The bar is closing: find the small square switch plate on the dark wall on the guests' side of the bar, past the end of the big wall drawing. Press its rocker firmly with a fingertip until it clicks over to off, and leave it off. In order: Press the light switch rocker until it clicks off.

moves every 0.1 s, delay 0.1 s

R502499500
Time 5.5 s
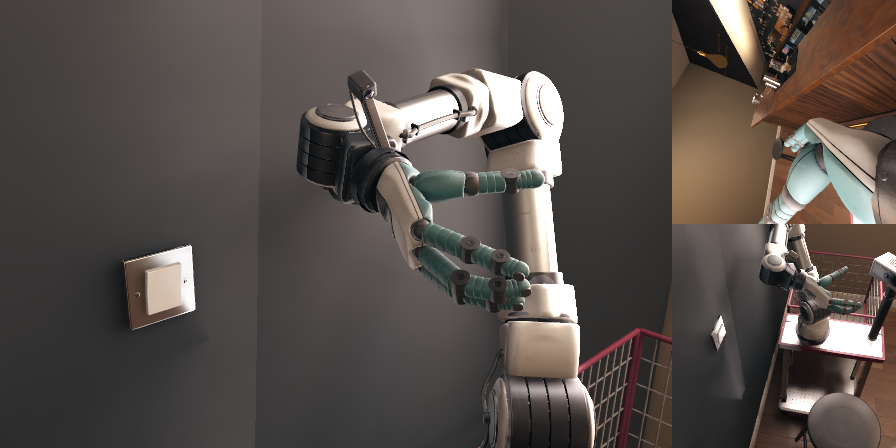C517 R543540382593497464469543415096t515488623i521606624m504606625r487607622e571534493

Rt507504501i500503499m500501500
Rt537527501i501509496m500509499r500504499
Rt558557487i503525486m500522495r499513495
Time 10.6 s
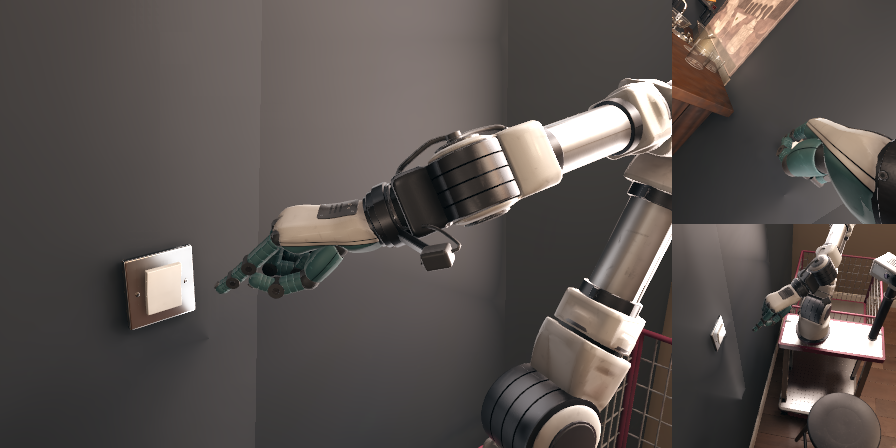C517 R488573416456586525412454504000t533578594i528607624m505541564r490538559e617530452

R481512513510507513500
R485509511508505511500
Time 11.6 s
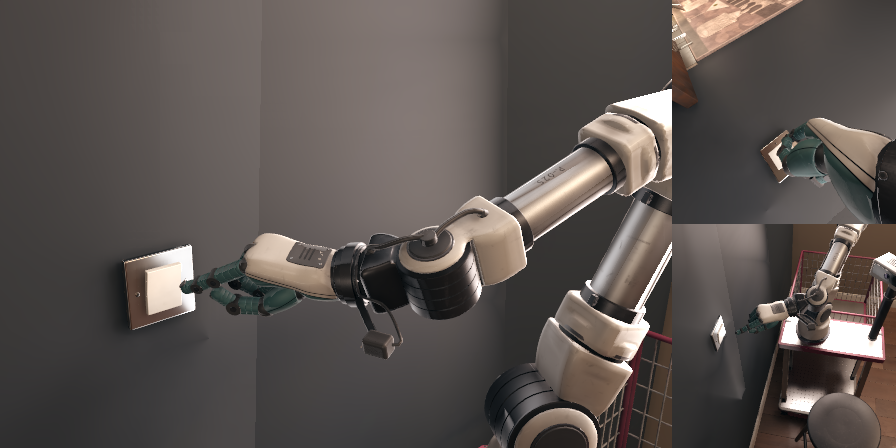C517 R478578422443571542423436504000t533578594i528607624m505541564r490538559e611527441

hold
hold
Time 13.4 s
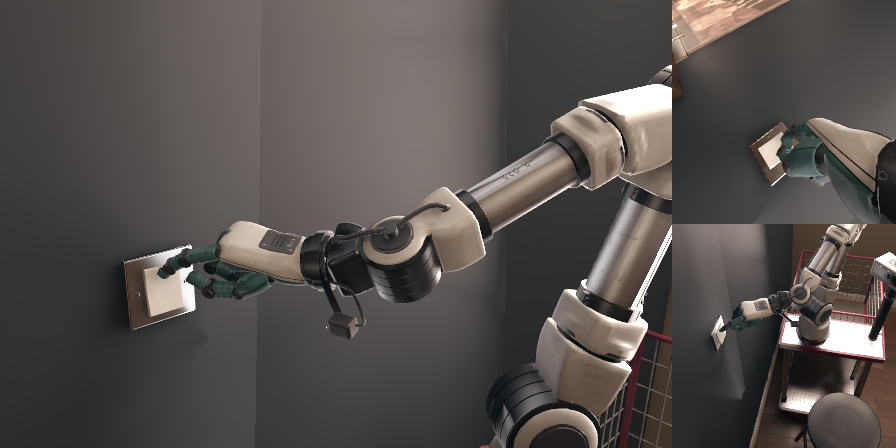C517 R469578433441569541424435502000t533578595i531607621m505541564r490538559e606526441

R503501499i496507496
R510500492i495509496
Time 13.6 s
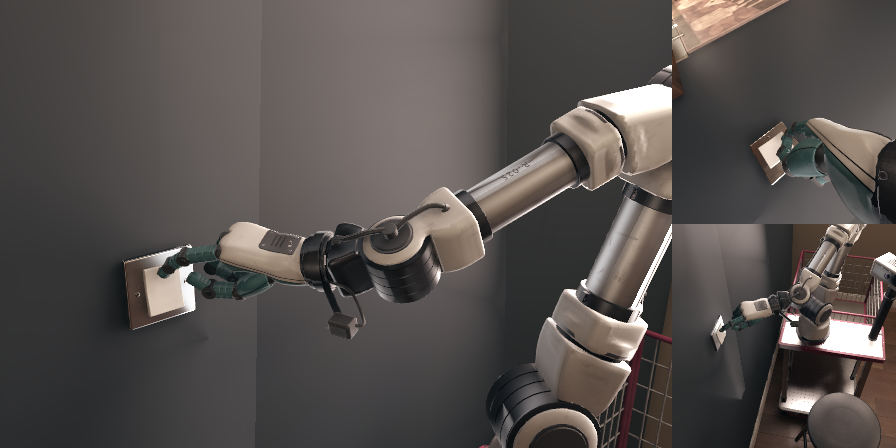C517 R469579433442570542424435502000t533578595i530610619m505541564r490538559e606526441

R518496482i496509496
R525493473i500501501e516506499
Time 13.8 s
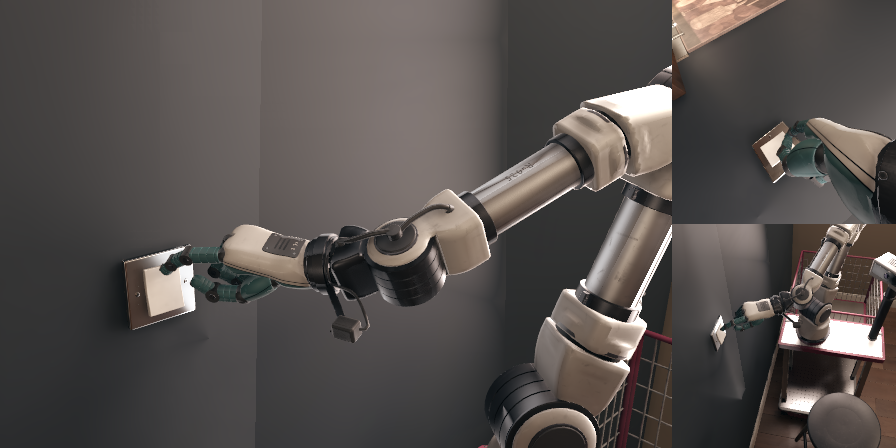C517 R472579429443570542424435504000t533578595i527616617m505541564r490538559e609526441

R528490470i502498503
R528486470
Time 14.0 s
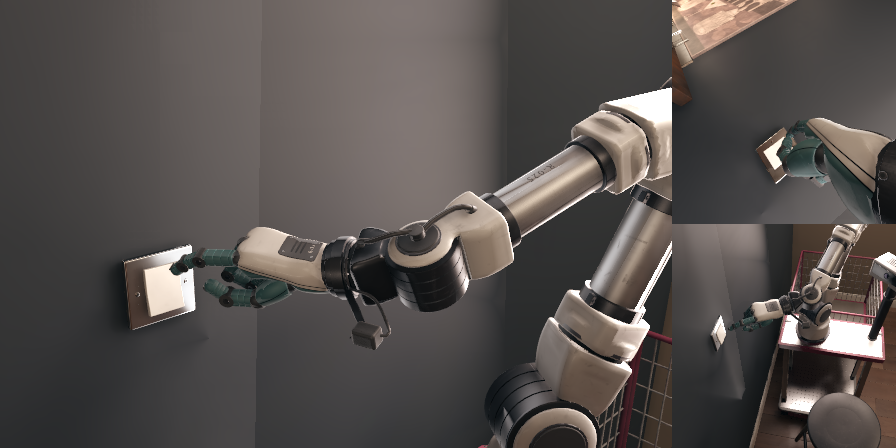C517 R478577423443570542424435504000t533578595i528616618m505541564r490538559e613528441

R527483471i501495503
R527482472i500495502
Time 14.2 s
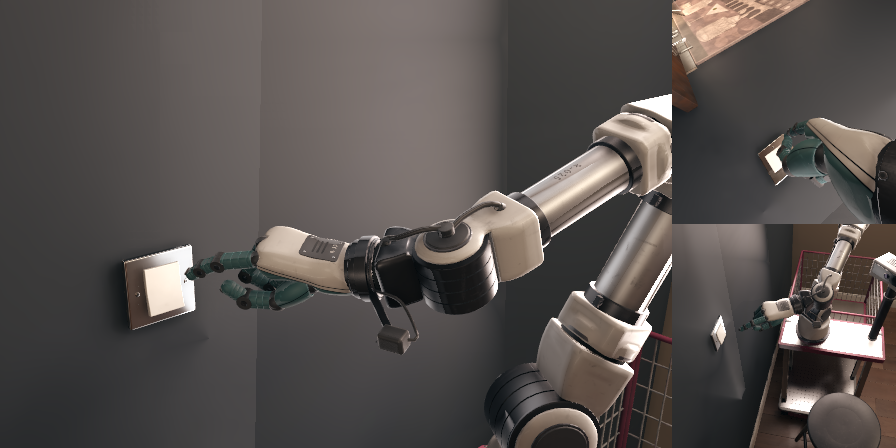C517 R484573417443570542424435504000t533578595i529614620m505541564r490538559e616529442

R522485477
R516488484
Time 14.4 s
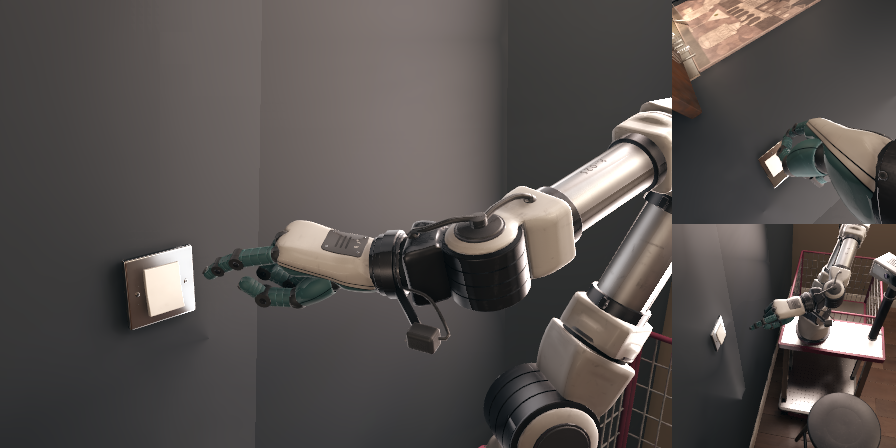C517 R488570411443571542424436504000t533578595i528610621m505541564r490538559e618530443

R509493492
hold
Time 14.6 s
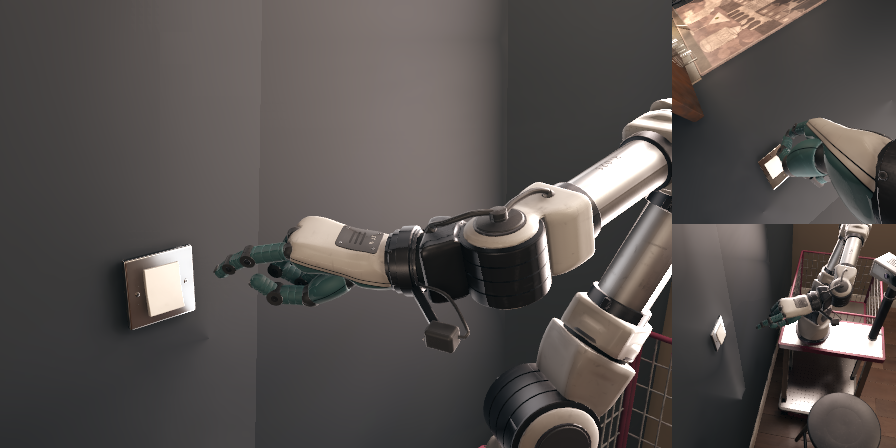C517 R491569409443571542424436504000t533578595i528610621m505541564r490538559e618530444

hold
hold
hold
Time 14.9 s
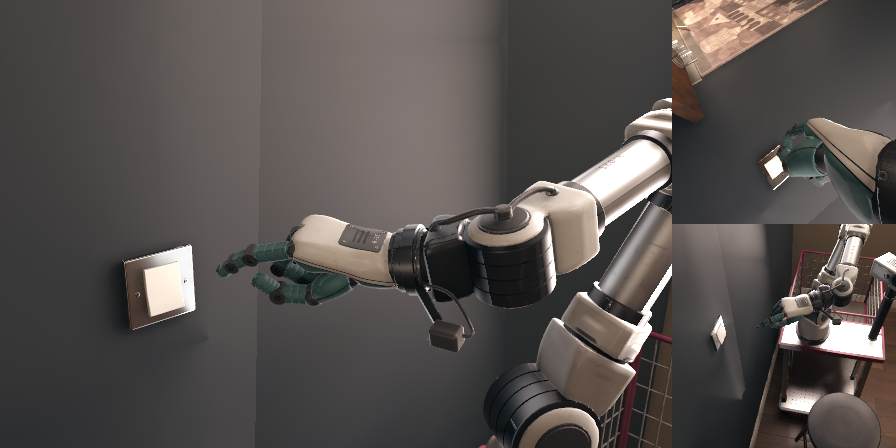C517 R490569409443571542423436504000t533578595i528610621m505541564r490538559e618530444

hold
hold
R500499501
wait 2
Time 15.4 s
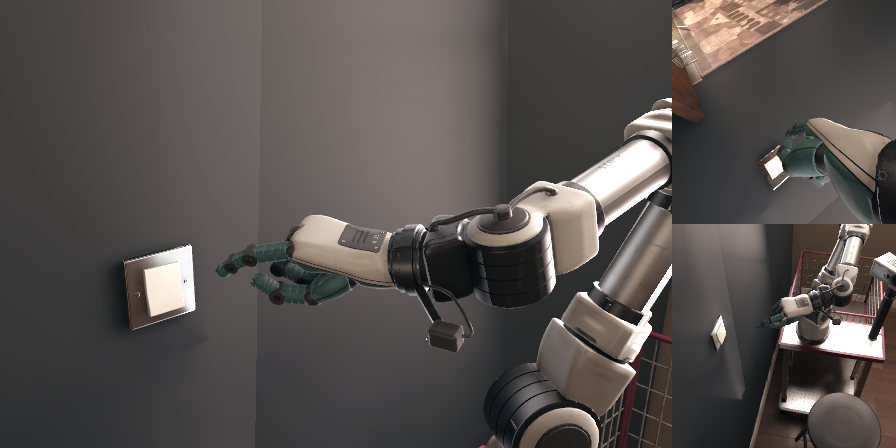C517 R490569409443571542423436504000t533578595i528610621m505541564r490538559e618530444

hold
hold
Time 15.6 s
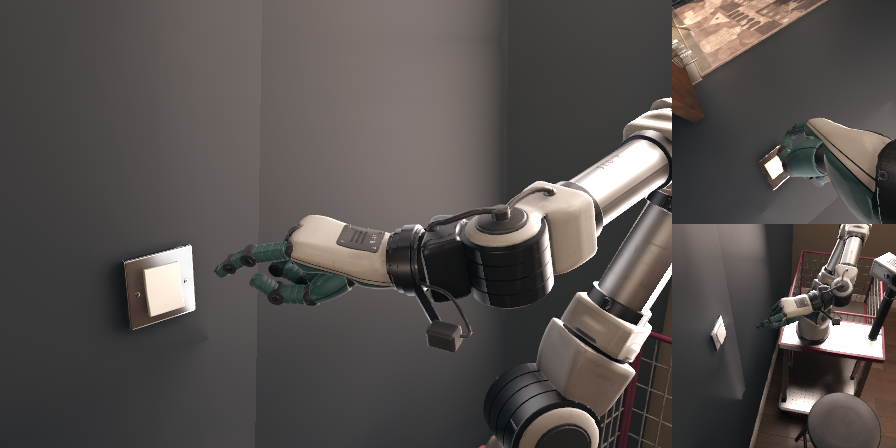C517 R490569409443571542423436504000t533578595i528610621m505541564r490538559e618530444

hold
hold
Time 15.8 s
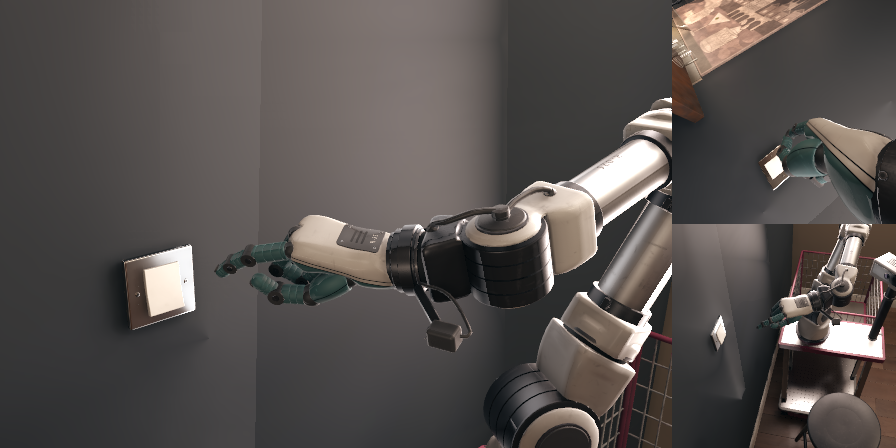C517 R490569409443571542423436504000t533578595i528610621m505541564r490538559e618530444

hold
hold
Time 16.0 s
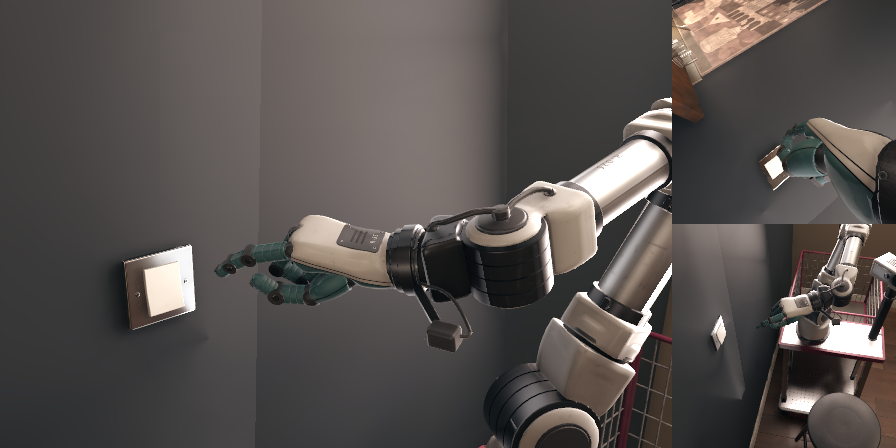C517 R490569409443571542423436504000t533578595i528610621m505541564r490538559e618530444

hold
hold
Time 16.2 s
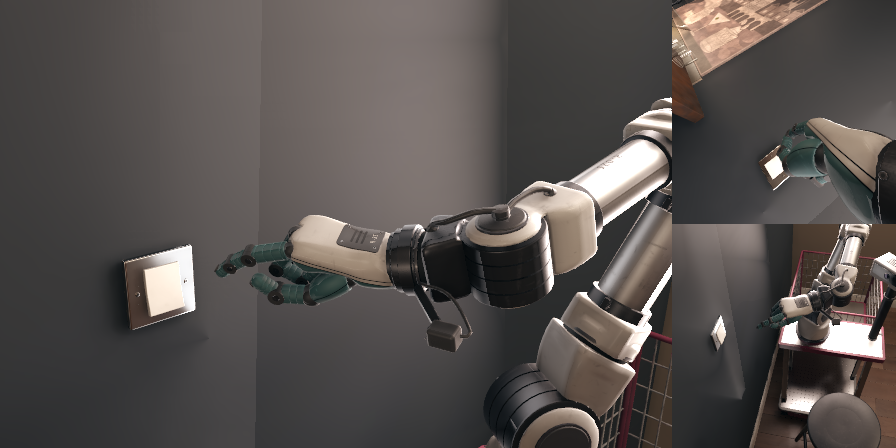C517 R490569409443571542423436504000t533578595i528610621m505541564r490538559e618530444

done
